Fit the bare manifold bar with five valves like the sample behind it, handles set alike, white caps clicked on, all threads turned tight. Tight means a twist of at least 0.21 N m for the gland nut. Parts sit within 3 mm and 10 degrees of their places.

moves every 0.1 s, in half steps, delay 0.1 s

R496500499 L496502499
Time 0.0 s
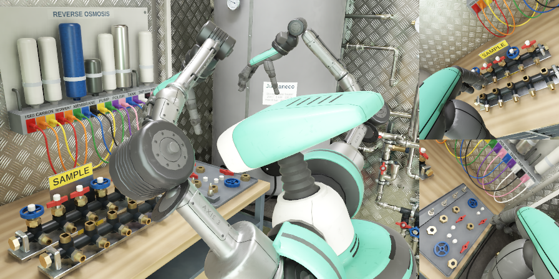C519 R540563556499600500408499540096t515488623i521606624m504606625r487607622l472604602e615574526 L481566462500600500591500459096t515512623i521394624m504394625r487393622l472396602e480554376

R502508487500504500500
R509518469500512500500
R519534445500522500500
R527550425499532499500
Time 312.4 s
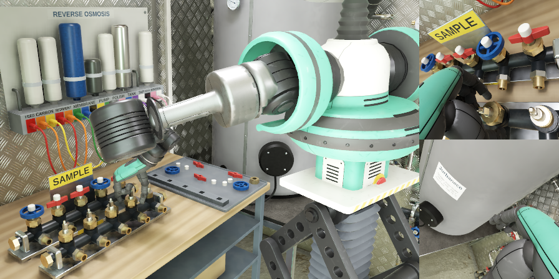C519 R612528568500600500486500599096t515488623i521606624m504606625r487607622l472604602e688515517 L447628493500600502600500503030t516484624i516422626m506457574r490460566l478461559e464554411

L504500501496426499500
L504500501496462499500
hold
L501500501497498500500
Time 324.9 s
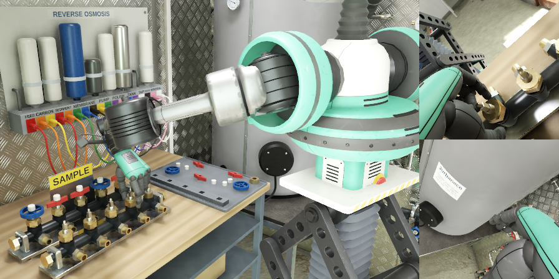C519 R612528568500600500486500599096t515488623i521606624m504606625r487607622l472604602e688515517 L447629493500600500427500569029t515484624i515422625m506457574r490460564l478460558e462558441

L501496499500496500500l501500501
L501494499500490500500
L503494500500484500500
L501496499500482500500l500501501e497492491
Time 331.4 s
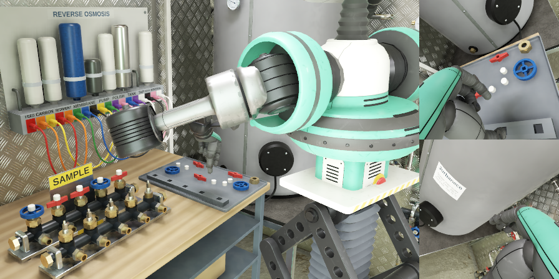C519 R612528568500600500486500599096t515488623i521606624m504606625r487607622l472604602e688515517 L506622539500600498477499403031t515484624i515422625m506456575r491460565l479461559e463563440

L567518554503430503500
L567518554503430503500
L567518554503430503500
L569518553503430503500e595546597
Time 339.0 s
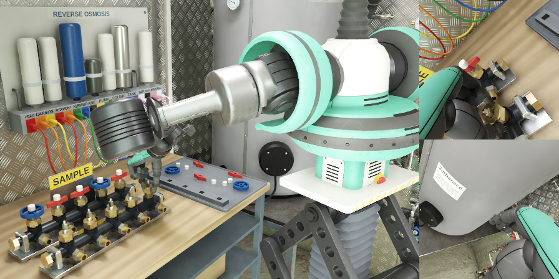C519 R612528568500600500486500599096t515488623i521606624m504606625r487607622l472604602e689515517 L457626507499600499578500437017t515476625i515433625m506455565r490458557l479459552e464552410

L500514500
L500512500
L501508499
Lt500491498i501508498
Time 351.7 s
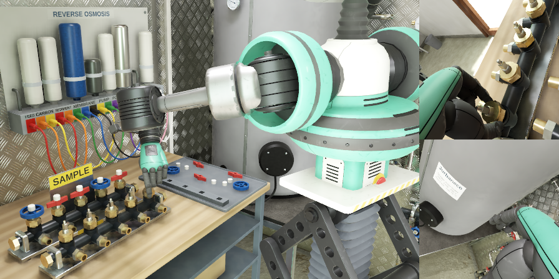C519 R612528568500600500486500599096t515488623i521606624m504606625r487607622l472604602e688515516 L457629507500600500475500597015t516474624i515433625m507455562r490457556l478458551e463554455

L500498500500500500500t500501500i500501500
L500498500i500499500
Lt500502500
Lt500502500i500499500
Lt500503500i500498500
Lt499507500i500492500m500501504r500502504l500500502
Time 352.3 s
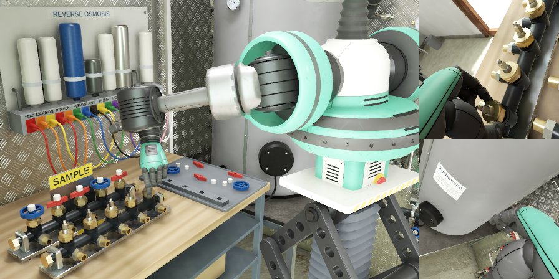C519 R612528568500600500486500599096t515488623i521606624m504606625r487607622l472604602e688515516 L457629507500600500476500597019t516477624i515430626m507455563r490457556l478458551e463554455

Li500492500m500501506l500501503
Lm500501504r500502507l501503504
Lm499500508r500500504l501502505
Lm499500508r500500504l500500503
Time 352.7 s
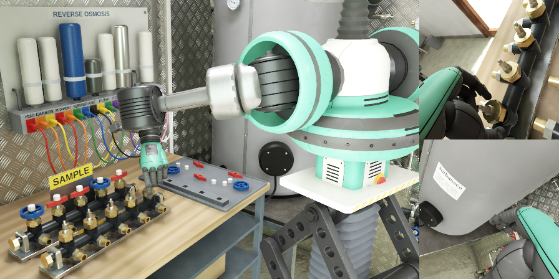C519 R612528568500600500486500599096t515488623i521606624m504606625r487607622l472604602e689515516 L458629507500600500476500597029t515483624i515422626m507456567r490459562l479461555e463554455

Lm500500508l500500503
Li500501500m500499506r500500502
hold
Lr500501501l500500501
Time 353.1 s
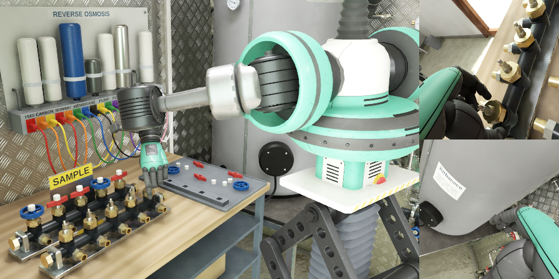C519 R612528568500600500486500599096t515488623i521606624m504606625r487607622l472604602e688515516 L457629507500600500476500597029t515483624i515422626m506456576r490459565l479461559e463554455

L500500500m500500501
L500498500500484500500r500501501
L501496501500454500500
L501498501500422500500m500500499
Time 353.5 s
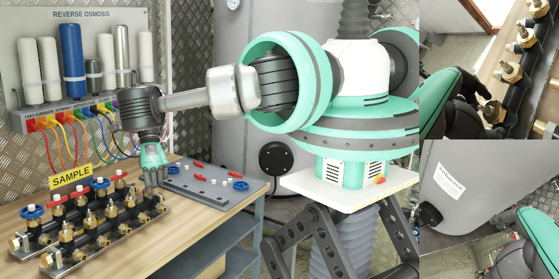C519 R612528568500600500486500599096t515488623i521606624m504606625r487607622l472604602e688515516 L457628507500600500468500595029t515484624i515423626m506456578r490460566l478461559e463554455

L501500501500398500500m500501498e496508473
L501500501501384499500
L500498500503380500500m500500498
L501500499503378500500m500500498e484498418
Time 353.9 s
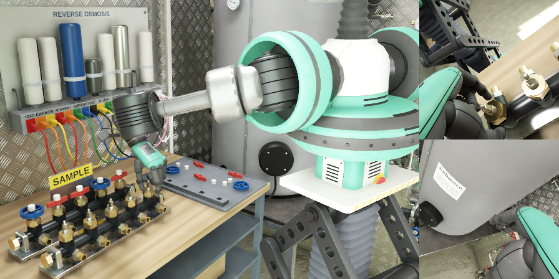C519 R612528568500600500486500599096t515488623i521606624m504606625r487607622l472604602e688515516 L458628507500600500414500550029t515484624i515423626m506457576r490460566l478461559e463556450

L501500499500378500500
L501500499501378499500
L500498500503378500500
L500498500503378500500
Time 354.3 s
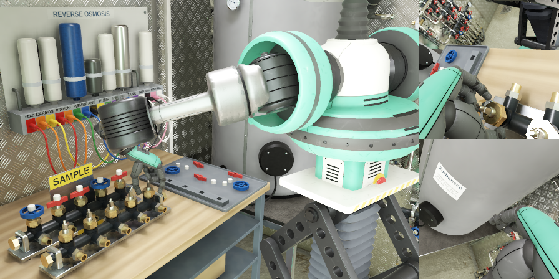C519 R612528568500600500486500599096t515488623i521606624m504606625r487607622l472604602e688515516 L458629507500600499405499468029t515484624i515423626m506457574r490460566l478461559e461556432

L500498500501378501500
L501500499501388501500
L501500499503404500500
L503500500503418500500
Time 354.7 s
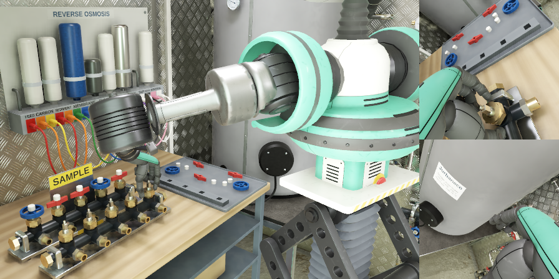C519 R612528568500600500486500599096t515488623i521606624m504606625r487607622l472604602e688515517 L457628507500600499458499409029t515484624i515423626m506457574r490460566l478461559e462550413

L503498500501426501500
L503498500501432501500
L503500500501432499500
L503500500500432500500
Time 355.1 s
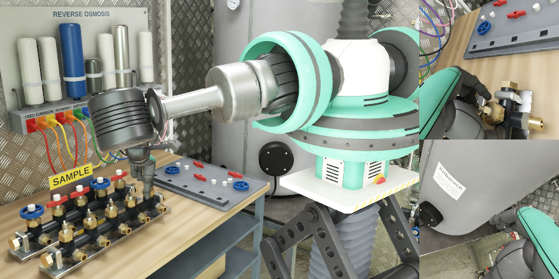C519 R612528568500600500486500599096t515488623i521606624m504606625r487607622l472604602e688515517 L458628507500600499507499400029t515484624i515423626m506457574r490460566l478461559e464547406

L500500500500426500500
L500500500500416503500
L500502500500404503500e493528532
L501500501500392503500
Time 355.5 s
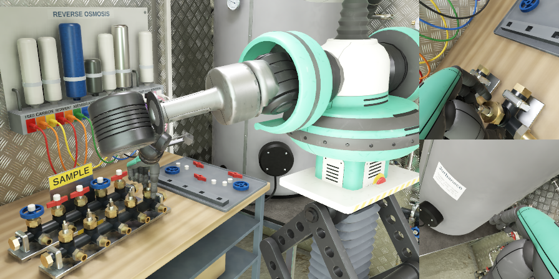C519 R612528568500600500486500599096t515488623i521606624m504606625r487607622l472604602e688515517 L458628507500600500558500418029t515484624i515423626m506456574r490460566l478461559e464549406

L501500501500382500500
L501500501499378501500
L500500500499382501500e502558596
L503500500497398503500
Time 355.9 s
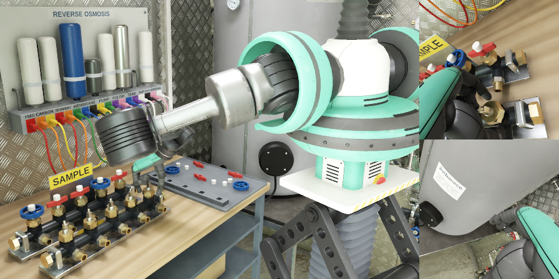C519 R612528568500600500486500599096t515488623i521606624m504606625r487607622l472604602e688515517 L457628507500600501599500486029t515484624i515423626m506456574r490460566l478461559e463558419

L503498500496422501500
L503500500497456500500
hold
hold
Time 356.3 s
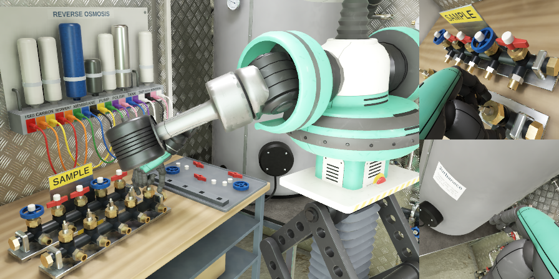C519 R612528568500600500486500599096t515488623i521606624m504606625r487607622l472604602e689515516 L457628507499600501595500531029t515484624i515423626m506456574r490460566l478461559e464566432

L501500499t500499500i500503500
L499502499t500495500i500507500
L499502499
Lt500495500i500507500
L500502500t500496500i500507500
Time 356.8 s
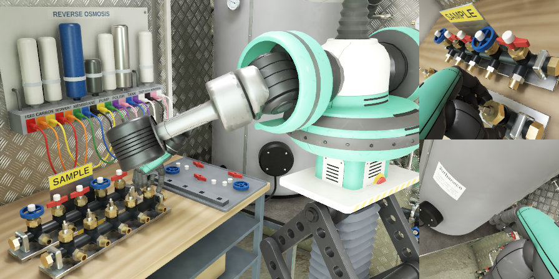C519 R612528568500600500486500599096t515488623i521606624m504606625r487607622l472604602e689515516 L457628507500600500595500531023t515480624i515428626m506457574r490460566l478461559e464566432

L500504500t500496500i500505500
Lt500495500i500502499
Lt500495500i500501499
Lt500497499i501508498
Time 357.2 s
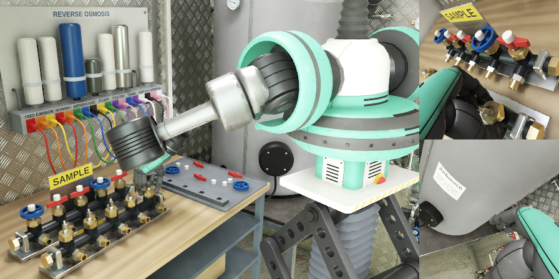C519 R612528568500600500486500599096t515488623i521606624m504606625r487607622l472604602e689515516 L457629507500600500595500531016t515475625i515431626m506457574r490460566l478461559e465566432

L503502500499504499500t501490497i502516496m500500498r500499498l501500498
L500502500499530499500t501483495i503523494m500500497r500500497
L501502501500562500500t501481494i503524492m500500497l501500497
L503500500500592500500i504523493m500500497r500500497
L503502500501610499500m500500497r500500497l501500498
